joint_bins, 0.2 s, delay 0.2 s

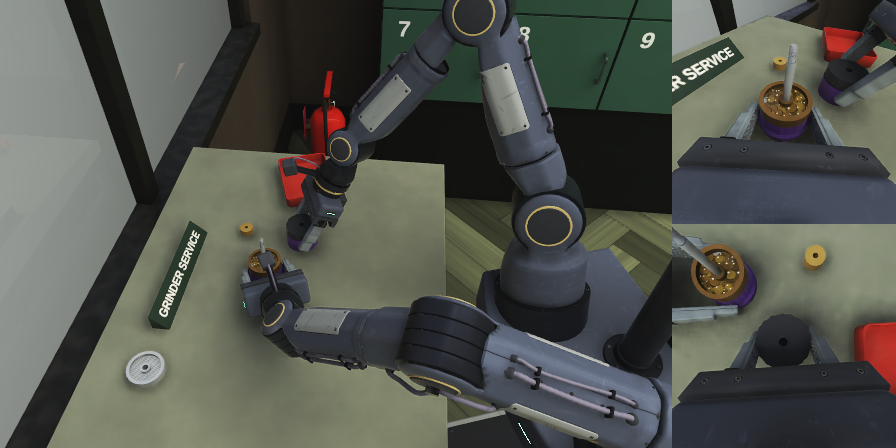R joints 28 20 -7 115 12 13 129, 440 -410 23, 45 1 -89, 2 -100 0, 61. L joints -30 81 5 61 77 31 57, 523 -333 15, 8 -91 -42, -100 -9 0, 68. Torso joints 502. Base. Camera 540 377 845, -15 -69 -71, -97 22 -1

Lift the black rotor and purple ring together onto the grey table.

128 128 128 128 128 128 128 179 128 128 128 128 128 128 128 136 128 128 128 128
